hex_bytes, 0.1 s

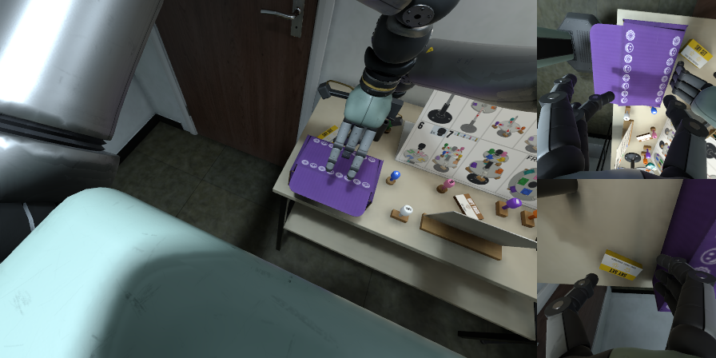R 243 579 510, -22 96 16, -35 7 -93, 84, tips 0 -52 145, 23 50 146, 0 50 146, -23 50 146. L 179 434 339, -4 100 -7, 40 8 91, 72, tips 0 65 145, 23 -76 146, 0 -25 146, -23 -77 146. Base. Head 25 60. Camera 665, 0 87 50, 100 0 0

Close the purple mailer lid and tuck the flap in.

80080080080080080055A8008008008008008008008008008008008008008008008008008007E88007EA80480080E80280080080080082C80C800800800800800
